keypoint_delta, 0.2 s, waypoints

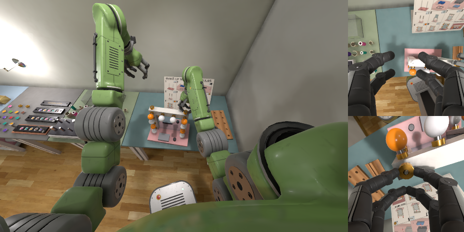R 84 583 458, 0 100 0, -88 0 47, 20, tips 18 -17 146, 18 19 146, -18 5 143, -18 -5 143. L -178 361 518, 6 94 34, 99 0 -17, 40, tips 19 28 146, 18 -27 146, -18 -28 146, -18 28 146. Base. Camera 1661, 0 82 57, 100 0 0

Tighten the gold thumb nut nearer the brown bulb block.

R501500500486500505515500493t500526487i500461478m500472482r500529481 L500500500505500499496500500t500500500i500500500m500500500r500500500
